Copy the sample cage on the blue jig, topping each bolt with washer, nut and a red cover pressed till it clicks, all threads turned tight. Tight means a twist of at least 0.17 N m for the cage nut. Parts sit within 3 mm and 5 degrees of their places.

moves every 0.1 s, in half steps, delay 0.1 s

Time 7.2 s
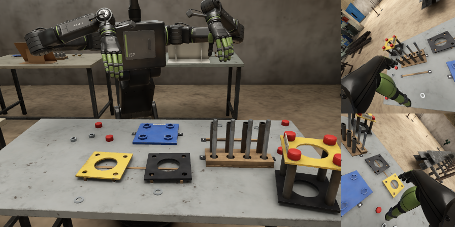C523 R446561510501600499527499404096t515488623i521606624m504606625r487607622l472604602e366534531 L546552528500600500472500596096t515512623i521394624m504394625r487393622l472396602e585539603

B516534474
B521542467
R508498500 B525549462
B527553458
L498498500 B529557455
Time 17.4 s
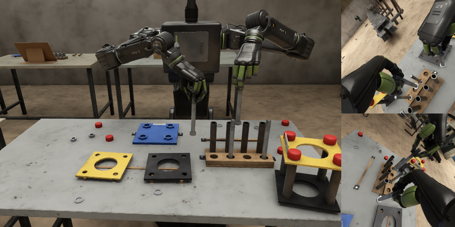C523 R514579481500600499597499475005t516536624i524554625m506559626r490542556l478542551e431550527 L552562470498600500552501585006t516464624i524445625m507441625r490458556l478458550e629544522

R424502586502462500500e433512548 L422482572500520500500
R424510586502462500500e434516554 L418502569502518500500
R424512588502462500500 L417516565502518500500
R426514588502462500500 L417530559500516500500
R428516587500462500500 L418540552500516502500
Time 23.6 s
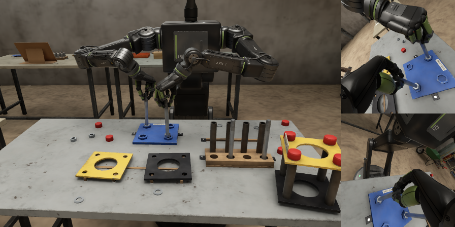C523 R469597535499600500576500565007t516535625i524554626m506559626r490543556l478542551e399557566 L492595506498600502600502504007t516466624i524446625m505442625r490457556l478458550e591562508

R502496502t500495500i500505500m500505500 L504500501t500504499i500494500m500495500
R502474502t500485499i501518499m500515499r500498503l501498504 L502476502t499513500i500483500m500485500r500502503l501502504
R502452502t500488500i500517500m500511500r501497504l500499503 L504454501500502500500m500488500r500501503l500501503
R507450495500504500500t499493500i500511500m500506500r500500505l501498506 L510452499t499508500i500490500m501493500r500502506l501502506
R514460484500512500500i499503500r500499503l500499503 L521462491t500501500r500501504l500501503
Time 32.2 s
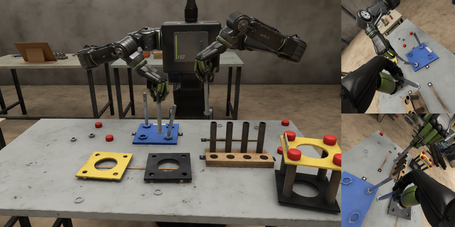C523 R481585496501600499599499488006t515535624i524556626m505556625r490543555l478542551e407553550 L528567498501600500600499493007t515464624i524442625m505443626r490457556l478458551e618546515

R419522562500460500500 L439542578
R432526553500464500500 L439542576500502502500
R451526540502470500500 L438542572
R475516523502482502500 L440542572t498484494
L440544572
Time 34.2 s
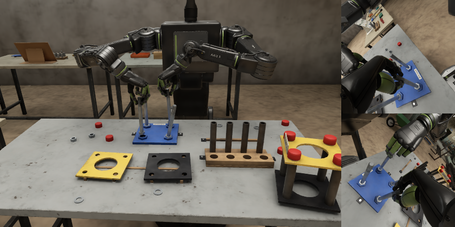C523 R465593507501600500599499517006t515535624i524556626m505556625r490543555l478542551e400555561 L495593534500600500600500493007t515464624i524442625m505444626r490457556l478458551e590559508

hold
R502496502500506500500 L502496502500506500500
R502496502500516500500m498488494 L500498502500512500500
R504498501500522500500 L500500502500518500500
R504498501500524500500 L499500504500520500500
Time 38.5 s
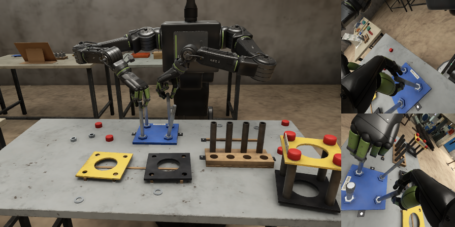C523 R467593507501600499589499454027t515525624i524567625m506567625r490542557l478541552e395552573 L494593534500600500595500467028t515474624i524431625m505431625r490458558l478459552e589559507

R492456501t500497500r500499503l501498504 L506464485504496501500r500501503l501501504e506482497
R470460500r500501505l501499504 L513480456509492505500r500499504l500500502e527504505
R445464497m501500500l501499504 L521490425513486506500r500499503l500500502
R423472497 L527494406517482508500r500499503
R411480499500498502500r500500502 L526494398519482510500r500500502
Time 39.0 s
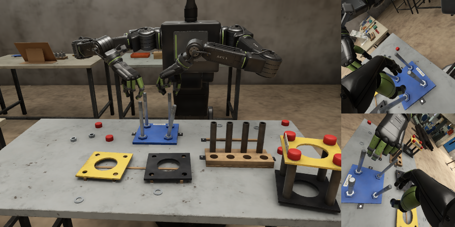C523 R455584506501600499589499454035t515522624i524572625m506572625r490541564l479539559e393547578 L498588519495599509597507477036t515478624i524428626m506428625r490458563l478460557e596559509

R405490500l500500501 L521494395520480512500l501500502
R409498499r500499501 L518498399518480512500r500501501
R421500500r500499501 L518502415515482510500r500501501
R439500499502498502500 L515504440511486509500l500501501
R468498500 L508502471507492505500r500501501
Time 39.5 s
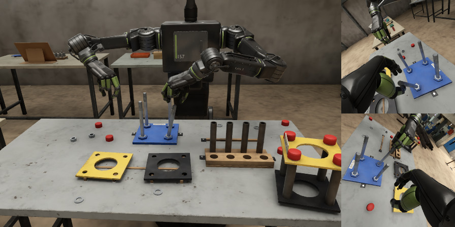C523 R433583505500600500589500455035t515522624i524572625m507572625r490540566l479539560e392545585 L502588495483596523598519495036t515478624i524428626m506428625r490459565l479461559e600564511

hold
hold
R502498504
L502498502
R502498502
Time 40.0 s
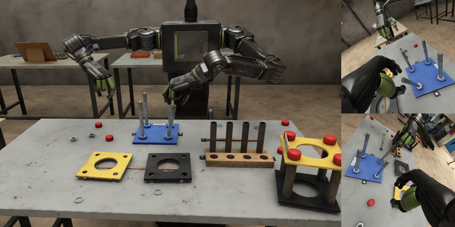C523 R431583505500600501589500455035t515522624i524572625m507572625r490540566l479539560e392545585 L502588494482595524598520497036t515478624i524428626m506428625r490460566l478461560e601564511

L499506504t500496500i500506500m500505500
L493522511
L490534513500500498500t500496500i500506500m500505500
L491538511t500496500i500506500m500505500e494512503
L497532508i500506500m500505500
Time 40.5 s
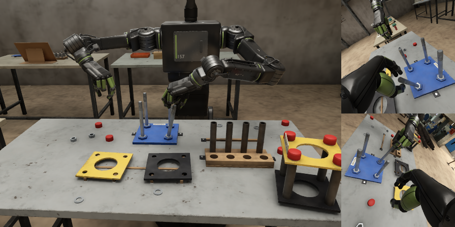C523 R431583505500600501589501455035t515522624i524572625m507572625r490540566l479539560e392545585 L500594496483596524598519497024t515474624i524436626m506434625r490460566l478461560e599567512

L500522504t500496500i500506500m500505500
L502510502t500496500i500506500m500505500
L502504502t500496500i500506500m500505500
Lt500496500i500502499m500505499
Lt500496500m500505500
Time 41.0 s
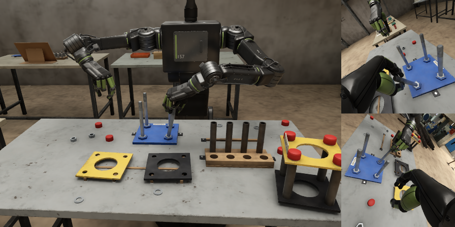C523 R431583505500600501589501455035t515522624i524572625m507572625r490540566l479539560e392545585 L500598496483596524598519497011t515469624i524444626m506442625r490460566l478461560e599568512

Lt500501500m500505500
Lt500496499i499504500m500502499
Lt501488496i499507498m500504497r500499498l501499498
Lt501485496i499508498m500504497r500500497
Lm500505497r500500497l501499497
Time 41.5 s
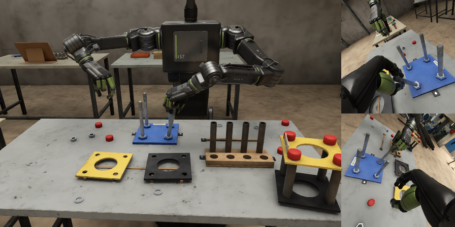C523 R431583505500600501589500455035t515522624i524572625m507572625r490540566l479539560e392545585 L500598496483596524598519497008t516467624i524445625m506443625r490460564l479461558e599568512

Lm500506497r500500497
Lr500500497l500500498
L501496506498500498500r500500497l500500498
L495496511494500497500
L490494515489500493500r500499497l500499498
L487492522487500490500
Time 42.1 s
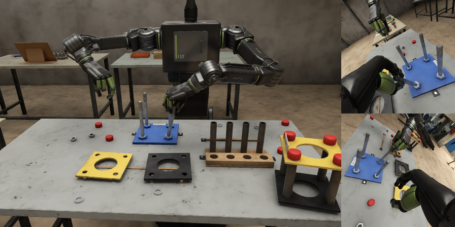C523 R431583505500600501589501455035t515522624i524572625m507572625r490540566l479539560e392545585 L499598497484596521599517496007t516466624i524446625m506443625r490460560l479460555e599567512

L483494526482500488500r500499497l500499498
L483494528480500486500
L485496526482500488500r500499498l500499498
L487496524485500490500
L490496519489500491500
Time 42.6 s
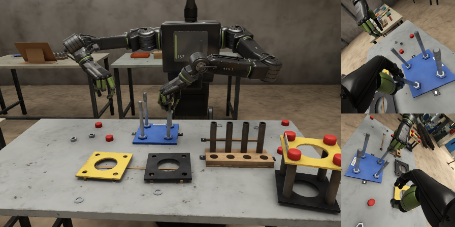C523 R431583505500600501589500455035t515522624i524572625m507572625r490540566l479539560e392545585 L494597503496600506600505495007t516466624i524446625m507443625r490458557l478458552e594561509

L494498513491500493500i498507497r499499499
L497498510t501486495i498508497m499508497
L501496506498500498500t501488496i498507497m499507497
Li498506498r500499500
hold
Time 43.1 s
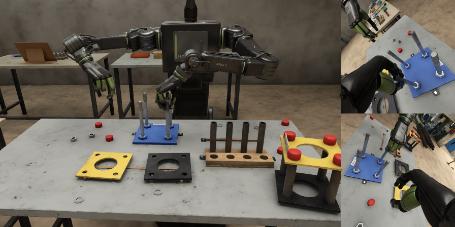C523 R431583505500600501589501455035t515522624i524572625m507572625r490540566l479539560e392545585 L493597505501600500600499495007t515466624i524446625m506443625r490457556l478458551e592559508

Lt501486495i498507497
R513506490498498500500t500491500i500510500m500509500 Lt501493498i499504498m500504498
R529518472498494500500 L502498502500502502500t500501500i500501500m500501500r500501500
R546532452498490500500t500492500 L502498502500504502500t500502500i500498500m500498500
R557542439496488502500 L502498500500502500500t500504500i500496500m500496500
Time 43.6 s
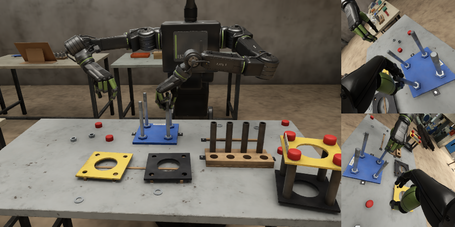C523 R435586501500600500591500458051t515514624i524580625m507580625r490540566l479539560e394548577 L493597506500600500600500494009t515468624i524445626m506443626r490457556l478458551e592560508

R562546434496486502500 L502486500t500510500i501485500m500488500r500501502l500501501
R562546434496484502500e532528419 L502466502t500521500i500475500m500477500l501502505
R562546434494484503500 L502456504t500516500i500478500r500501506l500501503
R563546436494484501500 L502462502i499488500r500501504l501502503
R563548436494482501500 L506482485498500500500l501502503e504484498
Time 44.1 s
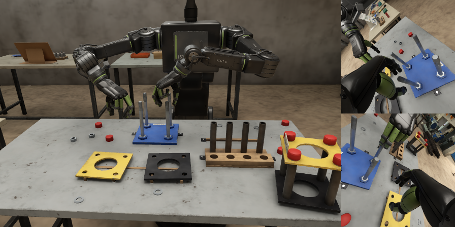C523 R451599482498600496596501471054t515512624i524582625m507581625r490540566l479539560e403557556 L493591505500600500600500493052t515486624i524420626m506420626r490459560l478460555e591556507

R563550436494482503500 L513510462496500500500r500500502
R562550434494484503500 L521534443496498500500r500500502l500500502
R563552436494486501500 L526548430496498500500r500500502
R561552438494486501500 L529552426494498501500r500500502l500500501
R561552438496486500500 L533552425r500500502l501500502
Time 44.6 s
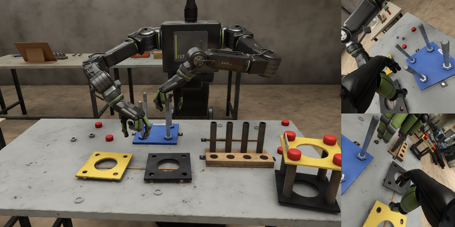C523 R468613464498600492599501486054t515512624i524582625m507581625r490540566l479539560e422564537 L497597491500600497600500494055t515488624i524419626m506418625r490460564l478461558e594559508

R554548445496486500500 L537552427494500501500r500500502
R545544456496490500500 L542552428l500499501
R529530472496494500500 L544550428496498500500
R513510490 L540548429494498501500
L527548426
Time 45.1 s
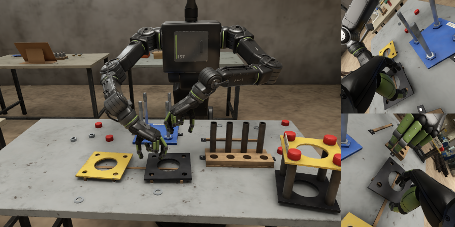C523 R479624452499599490600501496054t515512624i524582625m507581625r490540566l479539560e439567527 L508612471499600494600500495055t515488624i524419626m506418625r490460566l478461560e595566510

L507548423494498499500
L493542428
L487534443496500500500
L490522465496500500500
L495508489
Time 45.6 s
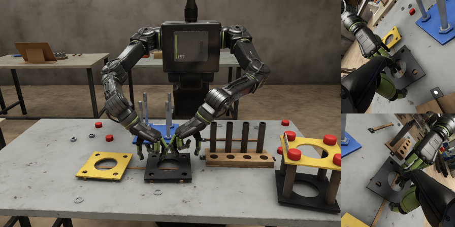C523 R478625452498599489600501495053t515512624i524582625m506579625r490540566l479539560e438567527 L508623452499600491600501496054t515488624i524419626m506419625r490460566l478461560e581568510

Rm500503500 Lm500499500
Rm500504500
Rm500505500
R506504501498498500500 L497504504m500498500
R508516501m500505500 L497516504m500497500
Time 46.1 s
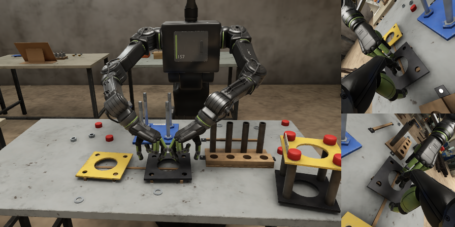C523 R479625452499599489600501495053t515512624i524582625m506579625r490540566l479539560e438568527 L508624451499599490600501496054t515488624i524419626m506420625r490460566l478461560e580568510

R510524503500496500500m500505500 L495526505
R510526503m500506500 L495528505498498498500
R510524503 L495524507m500496499
R510516503 L495516507
R510506503 L495506507
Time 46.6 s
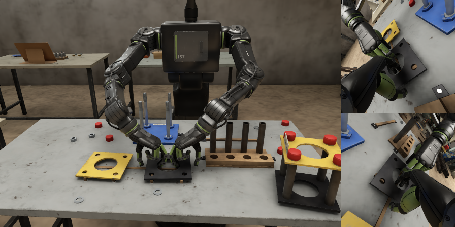C523 R478632452499599489600501497054t515512624i524582625m506580625r490540566l479539560e442570527 L508632451499599489600500498053t515488624i524419626m506421625r490460566l478461560e578572511

Rm501506499 Lm500495500
Lm500494500
hold
Lm500494500
Rt500505500i499495500m500497500 Lt500495500i500505499m500503500
Rm500496500 Lm500504500
Rt500505500i500495500m500496500 Lt500495500i500505500m500504500
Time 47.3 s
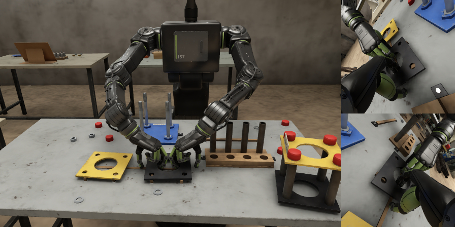C523 R479633451499599489600501497049t515514624i524579625m507578625r490540566l479539560e443570527 L508633451499599489600501498049t515486624i523421625m506422625r490460566l478461560e578572511

Rt500504500i500495500m500496500 Lt500496500i500504500m500504500
Rt500504500i500495500m500496500 Lt500496500i500504500m500504500
Rt500504500i500495500m500496500 Lt500496500i500504500m500504500
Rt500499500i500496500m500496501 Lt500496500i500504500m500499500
Ri500496500m500496501 Lt500501500i500504500
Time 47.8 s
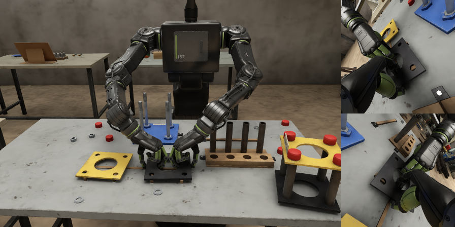C523 R479632451499599489600501497038t515518625i524572625m507571625r490540566l479539560e443570527 L507633451500599489600500497038t515480624i523428625m506428625r490460566l478461560e577572511

Ri500495500m500495500 Lt500492499m500504499
Ri500501500m500494500 Lt502474493i499511497m500513496r500500498l501500498
Rt500510498i500497499m500496498 Lt504458483i498520494m499521492r500500497
Rt502529493i499488497m499489495r500500498l500501498 Lt505455479i497523492m499522491l501500497
Rt503537488i498483495m499484492r500500497l501500497 Lt505455479i497524492m499523491r500500497
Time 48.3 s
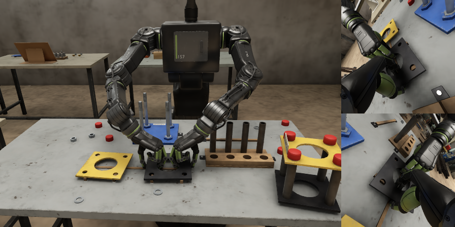C523 R480632451499599489600501497035t515518624i524569625m507567626r490540566l479539560e443570527 L507633451500599489600500497033t516477624i523429625m506430624r490460564l479461558e578572511

Rt503535489l501500497 Li498525492r500500497l501500497
Rt503535489i498483495m499482493r500500497l501501497 Lm498524490r500500497
Rr500500497l501500498 Li499524492r500500497l500500498
Rl500500498 Lr500500497l500500498
Rt504540485i498481494m498481491r500500497l500500498
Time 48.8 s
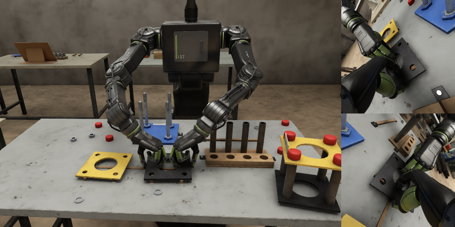C523 R480632451499599489600501497032t515520624i523568625m507567625r491540561l479540555e443570527 L507633451500599489600500497032t515477624i523430625m505430625r490460560l479461554e578572511

Rt504544482i498479493m498479490l500500498 Lt505455478m500523490r500499498l500499498
Rt505546481i497478492m499478489r500501497l500501498
Rl500501498 Lt505457481i498522493m500521491
R501496506t504539486i498481494m499481492r499501498 L500496504t503464486i498518494m500518493r499499498l500499499
Rm498480491l500501499 Lt503467488i499517495m500516494r499499499e496492497
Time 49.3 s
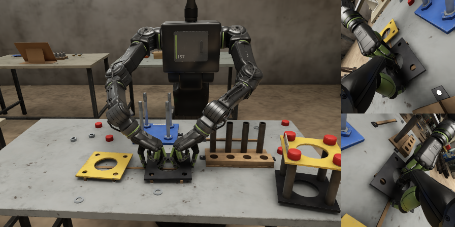C523 R480632451499599489600501497032t515520624i522567625m508567625r491541557l479541552e443570527 L507633451500599489600500497032t515477624i523430625m506430625r491459557l479460552e578572511

Rt504543482i499479493m498478490r499501499l500501499 Ll500499499
Lr500498499
Rt505545481i498478492m499478489r500502499 Lt503462485i498519494m498519493
R502494504t505547479i498477491m499476488 L500494504t504456480i497522493m498522491
R502482504 L502482504t504454478i497523492m498523490
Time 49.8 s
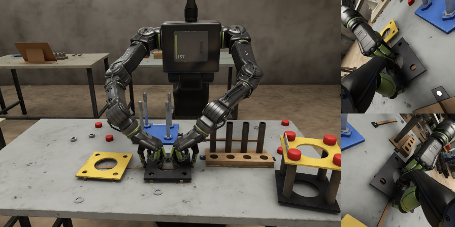C523 R479632452499599489600501497032t516520624i523568625m506567625r490543556l478542551e442571527 L507632452500599489600500497032t515477624i523430625m506430625r490457556l478458551e578571511

R501466506e488484499 L500466504m499523490
R499448510e473478507 L499448510500500502500i499524492
R497436525e458480515 L497436523
R495426541498502500500e441482527 L495426539500502500500
R490418554e434478534 L490420554
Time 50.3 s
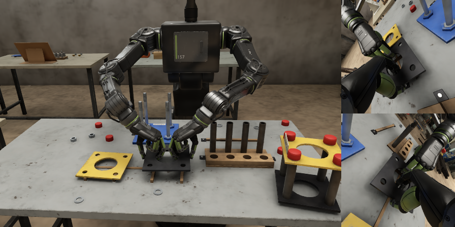C523 R479621456499599489600501496032t515520624i523568625m504566625r490543556l478542551e431567531 L506621455500599489600500497032t515476624i523430625m506430625r490457555l478458551e585567509

R487416560500502498500e436474536 L489418560500502500500
R489416560500502498500e444472535 L489418560500502500500
R489416558e450472534 L489418558500502500500
R489414558500502500500e456472534 L491416560
R491416560e460470533 L493418559500502500500
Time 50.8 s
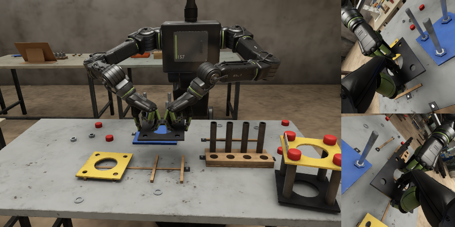C523 R475601472499599488600501495032t515520624i523568625m504566625r490543556l478542551e415559541 L503600471500599489600499495032t515476624i523430625m506430625r490457555l478458551e593558508

R493414561500502498500e462470535 L493418561
R496422569t504547479m501477489e462472539 L496426569502502500500
R495434577500502500500e463474543 L497436577
R492456586500502500500e460484555 L494460585500502500500
R489474592e460488565 L489478592500502500500
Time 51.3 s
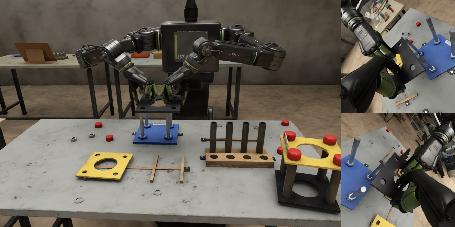C523 R472584491499599488600500493032t515520624i523568625m504567625r490543556l478542551e404553554 L501584490500599488600499494032t515476624i523430625m506430625r490457555l478458551e597550507

R486488596500502500500e461486573 L486490596
R484494599e462484581 L484496599500502500500
R483500595500502498500e470484582 L485502594500504500500
R485504589e474486586 L487506588
R488510566e482484569 L490512568
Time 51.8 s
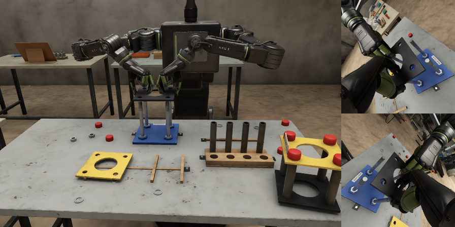C523 R467585517500599488600499491032t514520624i523568625m504567626r490543556l478542551e394548576 L496584514500599488600499492032t515476624i523430625m506430625r490457555l478458551e594549506

R493516543 L493518545
R498510520 L498512520
L503500508
hold
hold
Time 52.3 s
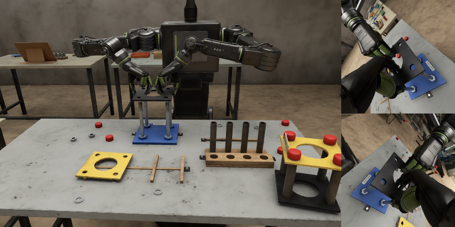C523 R466588522500599488600499491032t514520624i523568625m504567626r490543556l478542551e393547582 L495587520500599489600499492032t515476624i523430625m506430625r490457555l478458551e592551506

R504500501498502502500 L506504501498502500500
R506508501496502502500 L508512501496502500500
R506514501t504547479i497476491m501476488 L508516501
R504516500 L506516501
R502528502 L504528501
